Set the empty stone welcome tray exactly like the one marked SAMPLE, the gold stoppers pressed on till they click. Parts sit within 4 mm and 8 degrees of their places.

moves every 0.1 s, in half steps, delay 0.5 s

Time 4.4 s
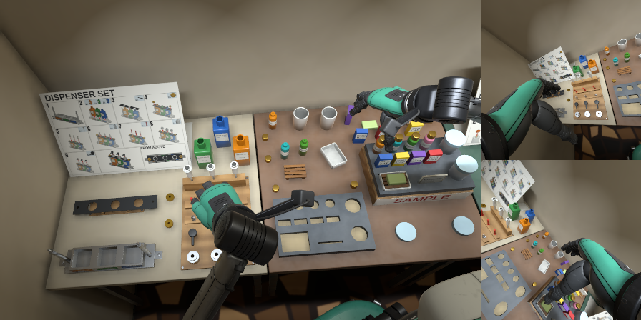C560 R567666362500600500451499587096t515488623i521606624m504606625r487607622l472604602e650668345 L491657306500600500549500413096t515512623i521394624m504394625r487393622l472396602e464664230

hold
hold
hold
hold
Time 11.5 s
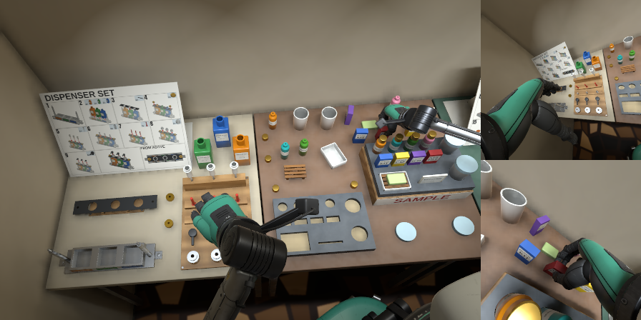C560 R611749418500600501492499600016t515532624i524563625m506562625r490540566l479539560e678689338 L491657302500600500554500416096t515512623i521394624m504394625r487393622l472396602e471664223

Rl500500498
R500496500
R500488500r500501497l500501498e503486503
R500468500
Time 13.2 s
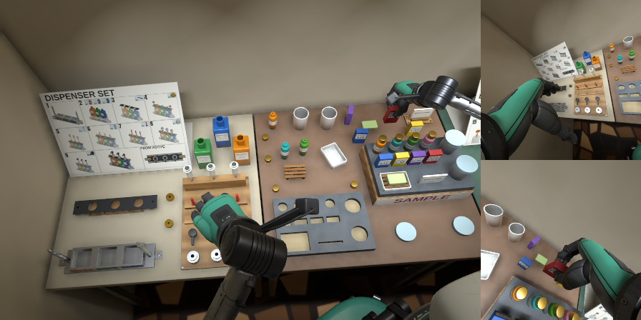C560 R606714411499600500492500600014t515533623i524562625m506562625r490543556l478541551e679680338 L491657302500600500554500416096t515512623i521394624m504394625r487393622l472396602e471664224

R437528409493502502500
R438534410492500503500
R440542411
R443546414495500503500e453520517
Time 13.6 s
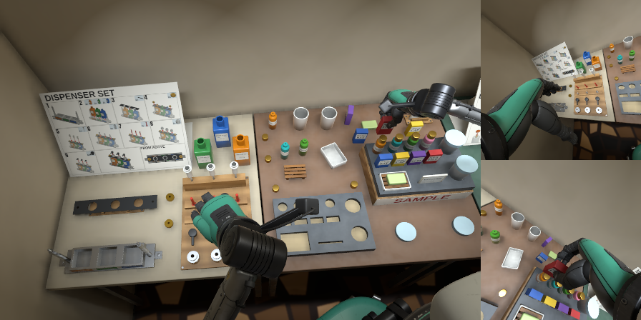C560 R595706394498600496492504600014t515533623i524562625m506562625r490543556l478541551e676679341 L491657302500600500554500416096t515512623i521394624m504394625r487393622l472396602e471664224

R443552417495500503500
R443558420493500502500
R446566422493500502500
R451570426495500503500
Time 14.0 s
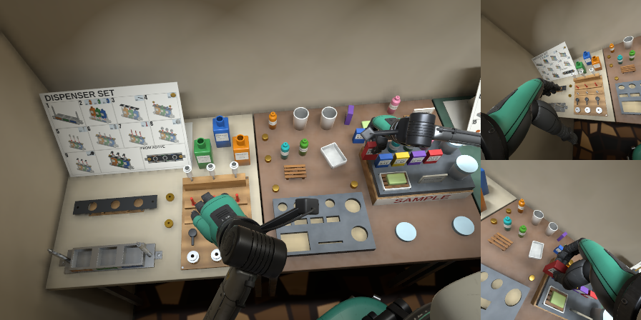C560 R582710375496600492493508599014t515533623i524562625m506562625r490543556l478541551e668683344 L491658302500600500554500416096t515512623i521394624m504394625r487393622l472396602e471664223

R458570439495500503500
R469568454
R482558473
R492544485499500501500e494510497
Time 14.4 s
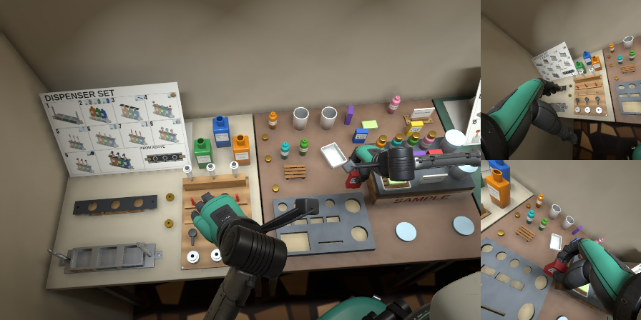C560 R570720358494599488493511599014t515533623i524562625m506562625r490543556l478541551e658688347 L491657302500600500554500416096t515512623i521394624m504394625r487393622l472396602e471664224

R498528496
R500516500
hold
R500504500
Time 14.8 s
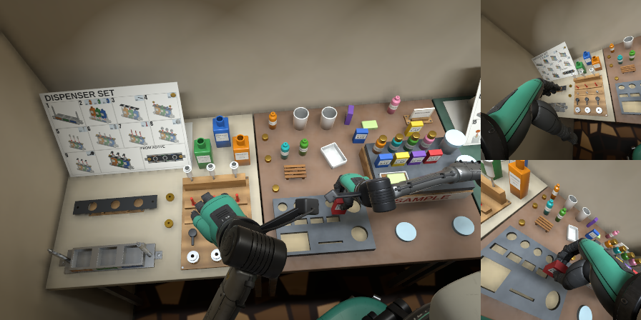C560 R561734346493599485493514599014t515533623i524562625m506562625r490543556l478541551e649697347 L491657302500600500554500416096t515512623i521394624m504394625r487393622l472396602e471664224

hold
hold
hold
hold
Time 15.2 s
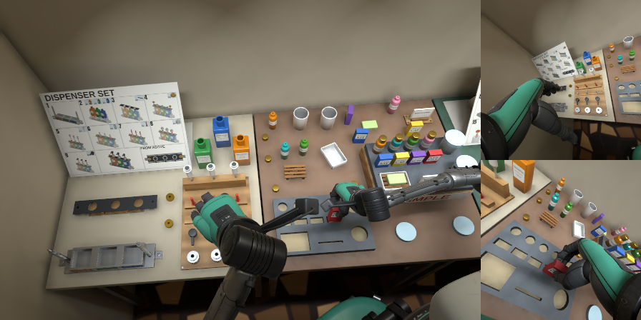C560 R560740344493599485493515599014t515533623i524562625m506562625r490543556l478541551e648699346 L491657302500600500554500416096t515512623i521394624m504394625r487393622l472396602e471664224

R501504501
R500506506497498500500
R499508510496496502500
R499510510496496502500
R500512503
R500512500
R499512499
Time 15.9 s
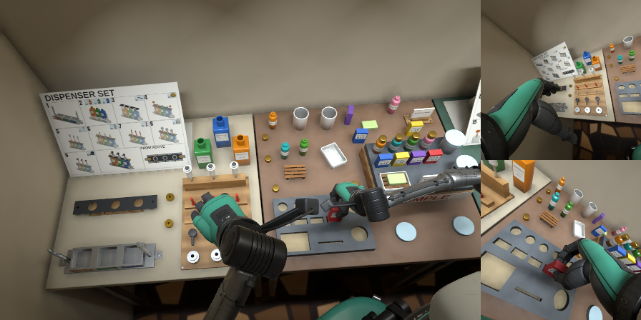C560 R560741344493599484493515599014t515533623i524562625m506562625r490543556l478541551e649699346 L491657302500600500554500416096t515512623i521394624m504394625r487393622l472396602e471664224

R501510501
R503506503
R506504505
R506502505
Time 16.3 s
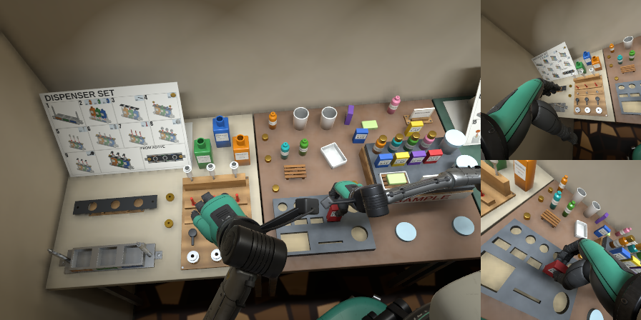C560 R560743345492598482491517598014t515533623i524562625m506562625r490543556l478541551e650699346 L491657302500600500554500416096t515512623i521394624m504394625r487393622l472396602e471664224

R504504501503500497500
R500506497505500497500
R497508495510500495500
R495508493512500495500
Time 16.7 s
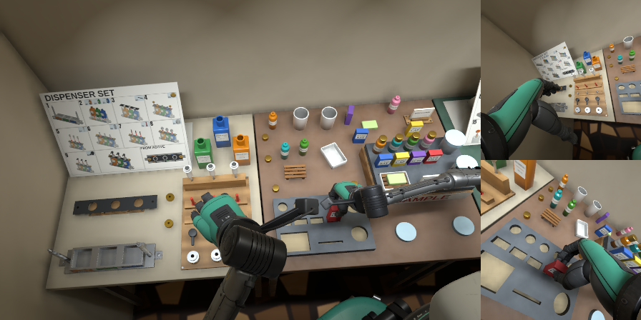C560 R560744346492598482491517598014t515533623i524562625m506562625r490543556l478541551e650699346 L491657302500600500554500416096t515512623i521394624m504394625r487393622l472396602e471664224

R495510490512500495500
R495512490512500495500
R495512490512500495500
R495512490511500494500
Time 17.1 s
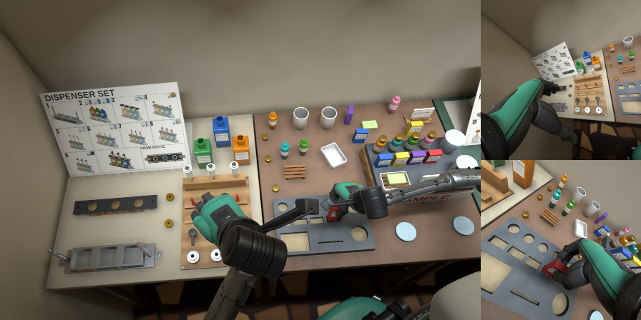C560 R561744346494599484491515598014t515533623i524562625m506562625r490543556l478541551e650699346 L491657302500600500554500416096t515512623i521394624m504394625r487393622l472396602e471664224

R495510493510500495500
R498508496505500497500
hold
hold
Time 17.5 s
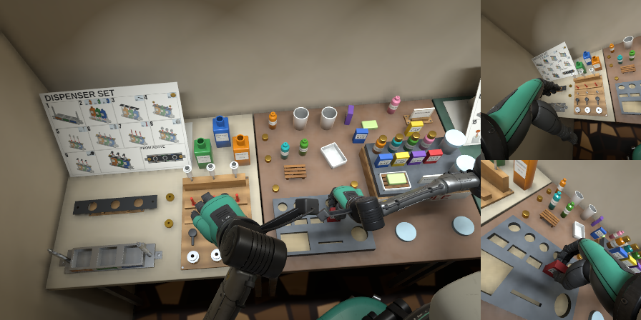C560 R560746345497600493491507599014t515533623i524562625m506562625r490543556l478541551e647701346 L491657302500600500554500416096t515512623i521394624m504394625r487393622l472396602e471664224

hold
Rt501505499i499498499m500497499
Rt500499500i500499500m500499500
Ri500501500m500501500
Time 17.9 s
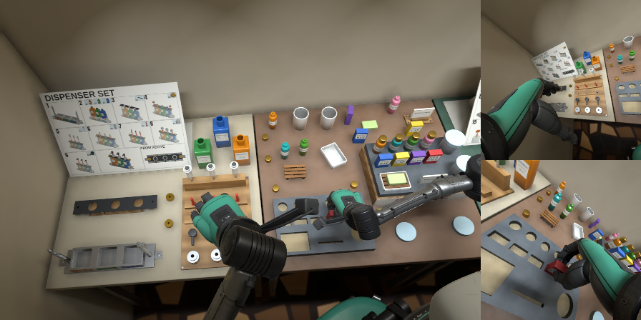C560 R559747344500600498491502600014t515533623i524562625m506562625r490543556l478541551e643702346 L491657302500600500554500416096t515512623i521394624m504394625r487393622l472396602e471664224

Rt500499500i500502500m500502500
Rt500499500i500503500m500503500
Rt500497500i500503500m500503500
Rt500491500i500508500m500509500r500498504l500500502
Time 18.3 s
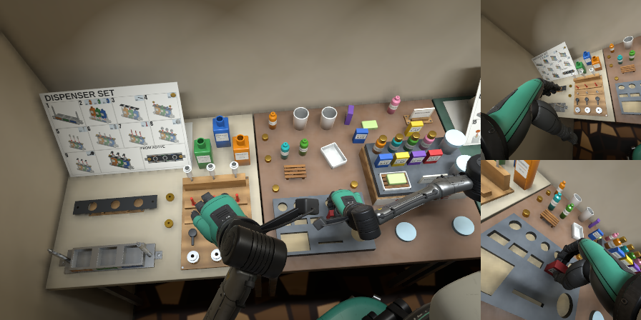C560 R559747344500600498491502600014t516533624i524563625m506562625r490543556l478541551e643702346 L491657302500600500554500416096t515512623i521394624m504394625r487393622l472396602e471664224

Rt500488500i500510500m500511500l500499503
Rr500498507l501498506
Rr500500504
Rr500500504l500500503
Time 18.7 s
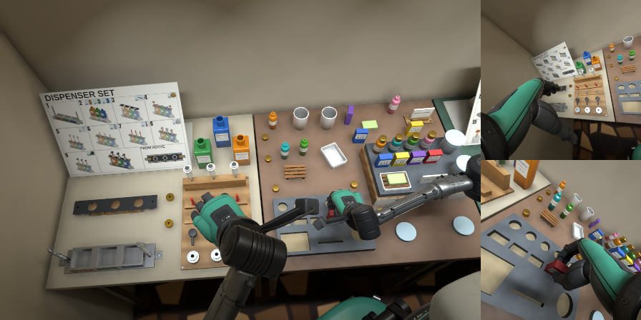C560 R559748344501600498491502600018t515531624i524565625m506564625r490543556l478541551e643702346 L491657302500600500554500416096t515512623i521394624m504394625r487393622l472396602e471664224

Rr500500502l500500502
Rr500500502l500500502
Rr500500502l501499502
R500496500
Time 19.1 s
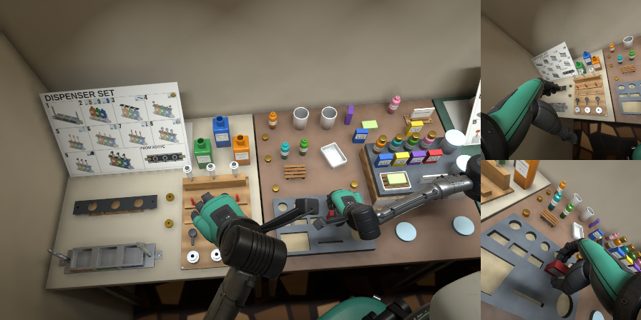C560 R559748344501600498491502600040t515520624i524575625m507575625r490541561l478540555e643702346 L491657302500600500554500416096t515512623i521394624m504394625r487393622l472396602e471664224

R500486500r500499501
R503466505500502500500
R508446515500504500500e503470511
R522432533501510501500
R534426555501516501500
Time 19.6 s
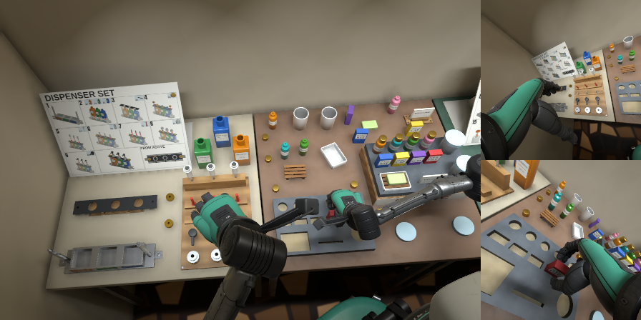C560 R559748344501600498491502600042t515519624i524575625m507576625r490541565l479539559e643702346 L491657302500600500554500416096t515512623i521394624m504394625r487393622l472396602e471664224

R548432572501522501500
R556442585501524501500
R560456592501526501500
R562464596501528501500e551466497
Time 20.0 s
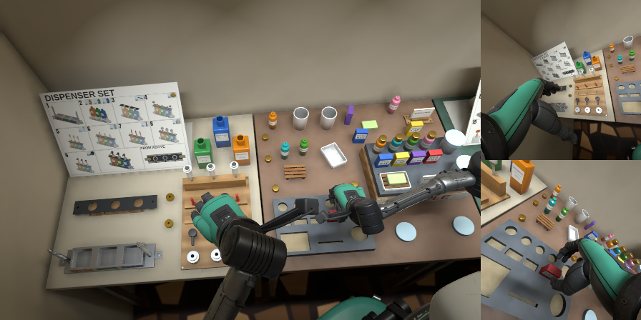C560 R560739346500600498493502600042t515519624i524575625m507576625r490540566l479539559e643699347 L491657302500600500554500416096t515512623i521394624m504394625r487393622l472396602e471664224

R562470596501530501500e544468496
R563476597503530503500e538474494
R563482597503530503500e534480493
R566486600503530503500
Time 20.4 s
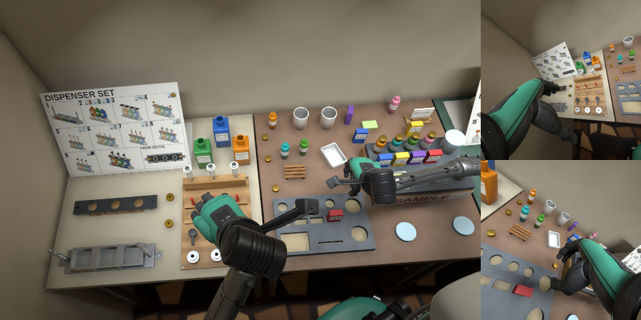C560 R570726360498600499508501600042t515519624i524575625m507576625r490540566l479539559e651693348 L491657302500600500554500416096t515512623i521394624m504394625r487393622l472396602e471664224

R565490598503530503500
R565496598503530503500
R565500598504530501500
R563504600504530501500
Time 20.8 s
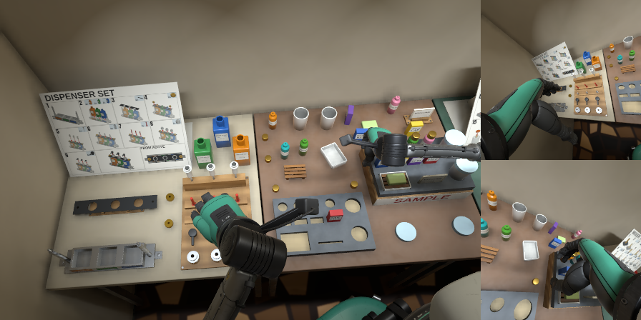C560 R583720380497600501529500596042t515519624i524575625m507576625r490540566l479539559e661687347 L491657302500600500554500416096t515512623i521394624m504394625r487393622l472396602e471664224

R563506600503530503500e492490506
R563510600503530503500
R565516598504530501500
R563524597504530501500
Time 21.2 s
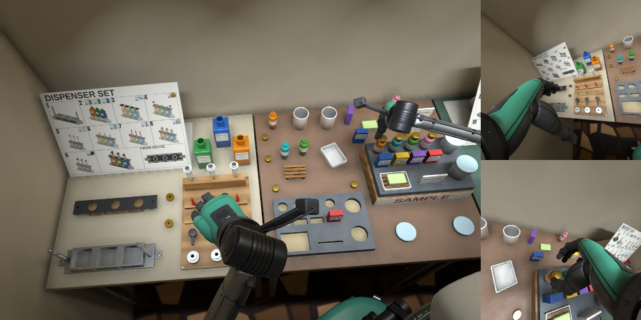C560 R596717400495600503548500588042t515519624i524575625m507576625r490540566l479539559e665685345 L491657302500600500554500416096t515512623i521394624m504394625r487393622l472396602e471664224

R559532596503530503500
R558542595503528503500
R550552579504524501500
R537560560506518500500
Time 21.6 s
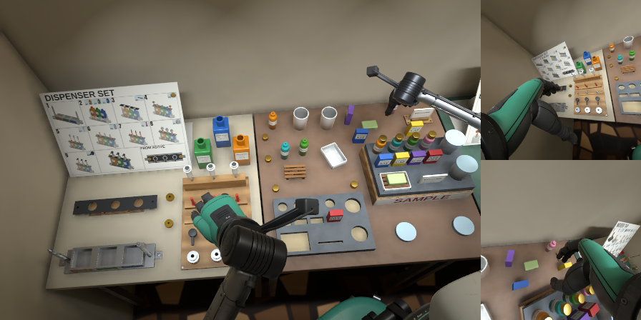C560 R610718420494600505565500576042t515519624i524575625m507576625r490540566l479539559e664684346 L491658302500600500554500416096t515512623i521394624m504394625r487393622l472396602e471664224

R523558537504512498500
R509546516503506500500
R502530504
R497518500
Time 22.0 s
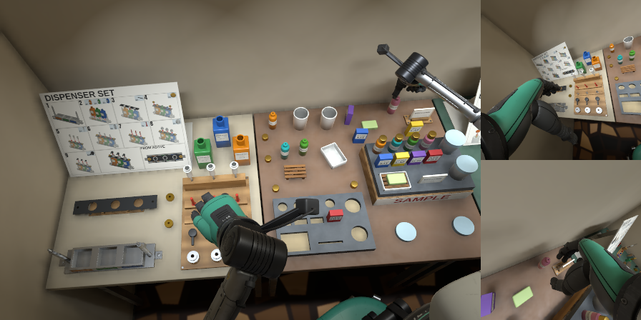C560 R622725439493600507579501561042t515519624i524575625m507576625r490540566l479539559e655685349 L491657302500600500554500416096t515512623i521394624m504394625r487393622l472396602e471664224

hold
R499506501
R500504500
hold
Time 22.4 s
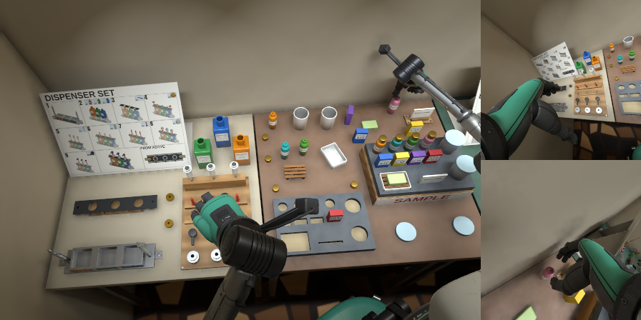C560 R627735446494599508583500555042t515519624i524575625m507576625r490540566l479539559e647687350 L491657302500600500554500416096t515512623i521394624m504394625r487393622l472396602e471664224

hold
hold
R499518501m500499500
R496536502t500504500i499498500m500498500
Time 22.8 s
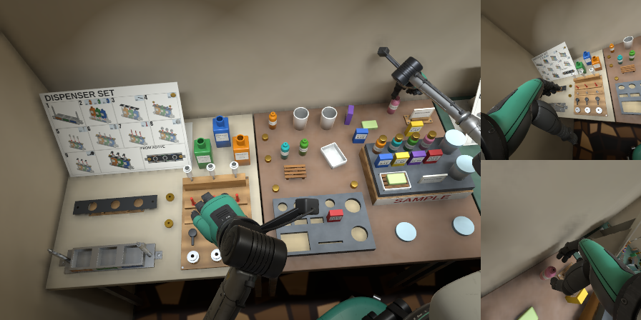C560 R626736446494599509583500555042t515519624i524575625m507576625r490540566l479539559e646688350 L491657302500600500554500416096t515512623i521394624m504394625r487393622l472396602e471664224

R496544502t500501500
R497538500i500499500m500499500
R500530500t500505500i500497500m500497500r500500499l500500499e494500500
R500526500t500500501i501500500m499500500r500500501l500500501
R500518500t500505500i500498500m500498500r500500499l500500499
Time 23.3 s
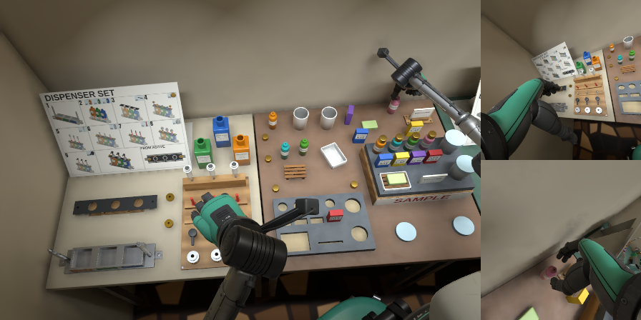C560 R626738446494599509583500555042t515519624i524575625m507575625r490540566l479539559e646688350 L491657302500600500554500416096t515512623i521394624m504394625r487393622l472396602e471664224

R500514500t499499500r500500501l500500501
Ri500499500m500499500
hold
hold
